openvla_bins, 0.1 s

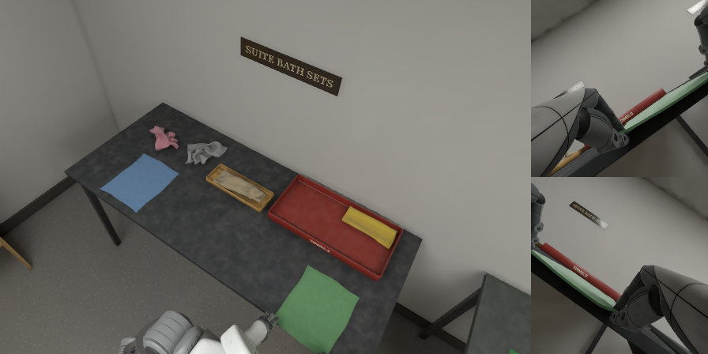R 218 677 1310, 31 -14 94, 31 -92 -24, 0, tips 17 40 135, 19 56 136, 7 47 73, -11 44 64. L 37 575 1381, 49 -4 87, -45 84 30, 0, tips 17 -42 135, 17 -61 137, 7 -47 80, -11 -43 72. Base. Camera 1433, 6 -64 -77

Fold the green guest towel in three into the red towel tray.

128 127 127 128 128 128 1 128 128 128 128 128 128 128 128 127 128 128 126 128 127 127 128 128 128 0 128 127 128 128 128 128 128 128 128 128 128 128 128 128 128
